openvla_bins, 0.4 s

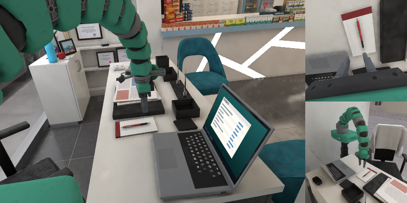R -35 23 821, 5 88 47, -18 -46 87, 40. Camera 521, -5 -89 -46

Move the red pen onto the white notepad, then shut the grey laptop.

180 100 84 129 131 129 0
